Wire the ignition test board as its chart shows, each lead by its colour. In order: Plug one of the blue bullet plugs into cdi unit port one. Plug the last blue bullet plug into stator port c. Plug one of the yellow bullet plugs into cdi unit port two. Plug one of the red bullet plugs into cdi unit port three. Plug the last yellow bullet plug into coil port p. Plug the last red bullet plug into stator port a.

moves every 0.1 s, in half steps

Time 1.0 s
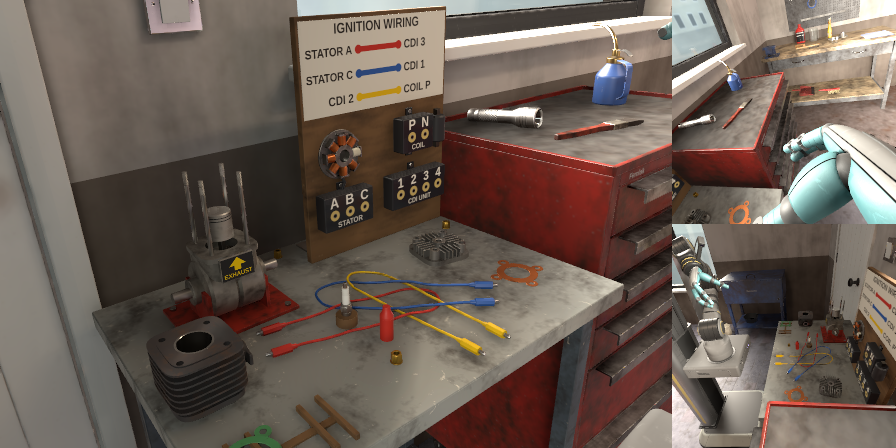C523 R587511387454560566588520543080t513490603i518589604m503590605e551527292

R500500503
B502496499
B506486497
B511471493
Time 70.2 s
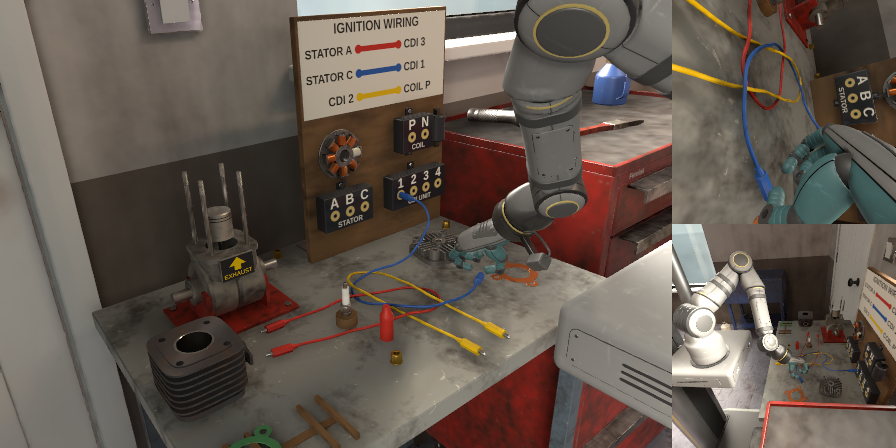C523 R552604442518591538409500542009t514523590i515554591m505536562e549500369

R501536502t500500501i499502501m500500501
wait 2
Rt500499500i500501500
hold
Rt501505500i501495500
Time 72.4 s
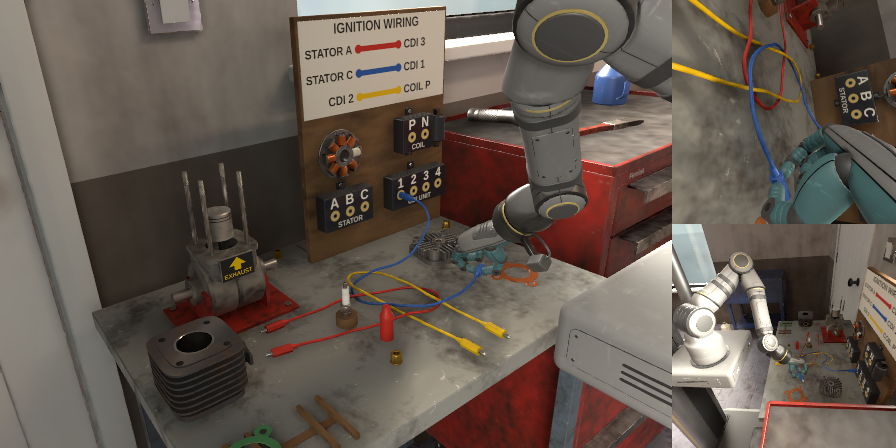C523 R552603442518591538409500542002t515527591i515548592m506537555e549500369

Rm500501498
R501490502
hold
hold
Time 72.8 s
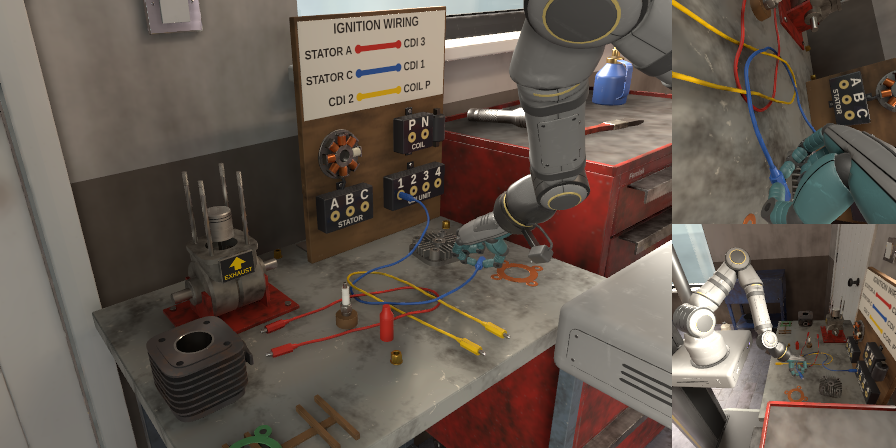C523 R552600442518591538409500542003t515527591i515548592m506537553e551497368

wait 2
R497480503
R492460506501498502500
R477430516505488503500e541444493
R460412527510474510500e545440502
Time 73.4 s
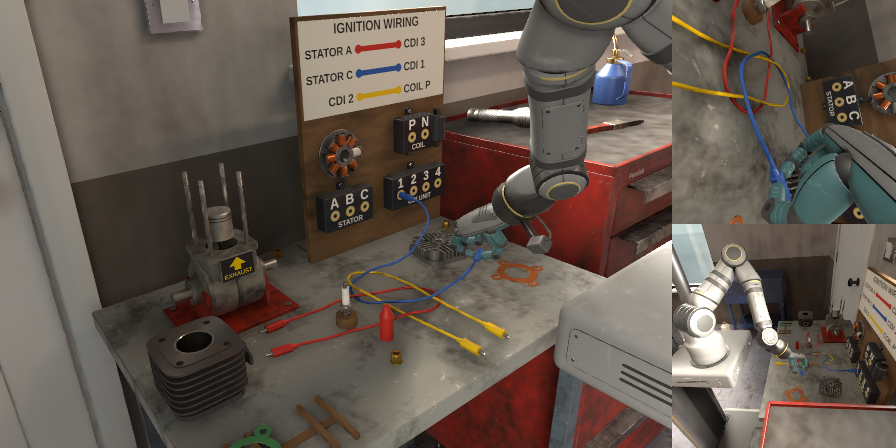C523 R551595443517590539409499541003t515527591i515548592m506538553e554492368

R440404541517450515500e538454521
R428408551521428519500e522476546
R419418558518410519500e504500571
R414434562511402514500t501509495i502492495e491522590
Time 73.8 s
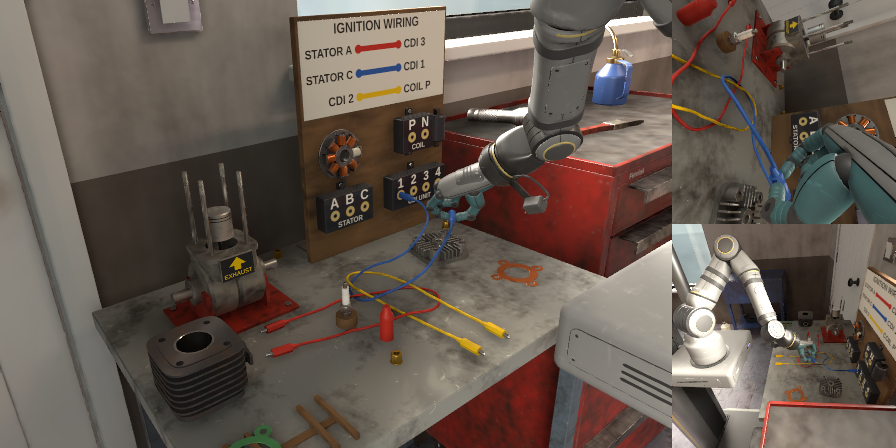C523 R540580450494586550401488509003t515527591i515548592m506538553e559487373

R404460563499400506500t501510495i502491495e479548607
R400490564490402498500t501512494i502489494e472574618
R400526564482414491500t501513493i502488492e473600625
R408552562481430490500t502515492i502486491e482614623
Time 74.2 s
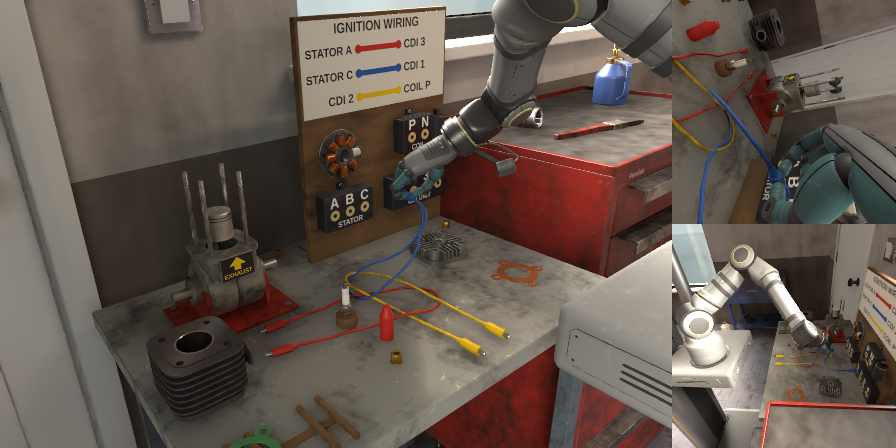C523 R525576459471586541408487462002t515528590i517548592m506538553e555496390

R429560552484454493500t502515491i501486490
R450552543
R473534527
R486518514
